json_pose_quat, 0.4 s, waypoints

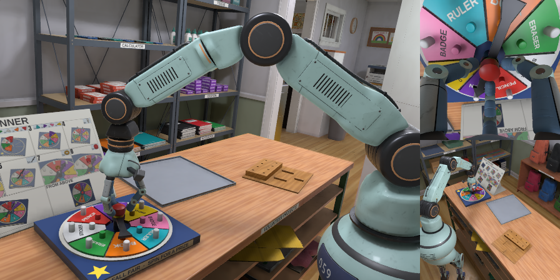R 565 -219 88, 1 0 -100, 100 -4 1, 39, tips 0 -27 146, 24 14 147, -24 14 147. Base. Camera 570 582 502, -26 -93 -27, -97 24 10
{"arm": {"position": [0.565, -0.219, 0.088], "rotation": [0.003, 0.721, 0.693, 0.002], "gripper": 0.039, "thumb": [0.000, -0.027, 0.146], "index": [0.024, 0.014, 0.147], "middle": [-0.024, 0.014, 0.147]}, "base": [0.000, 0.000, 0.000]}

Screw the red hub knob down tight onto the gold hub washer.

{"arm": {"position": [0.565, -0.220, 0.089], "rotation": [0.002, 0.374, 0.927, 0.003], "index": [0.023, 0.014, 0.147]}}
